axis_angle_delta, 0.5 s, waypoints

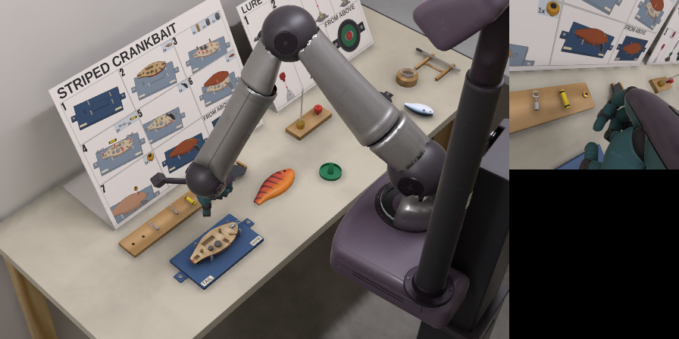R 486 112 60, -3 0 -100, 55 -83 -1, 7, tips 18 31 107, 18 63 108, 7 43 74, -10 40 66, -21 39 59. Base. Camera -303 1023 1408, 41 -57 -71, -80 -59 1

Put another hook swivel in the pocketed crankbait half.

position: 6.3 3.3 -0.6; rotation: 0.03 -0.03 -1.00 41.9; gripper: 0.7; thumb: 0.0 0.0 0.0; middle: 0.0 0.0 0.0; ring: 0.0 0.0 0.0; little: 0.0 0.0 0.0
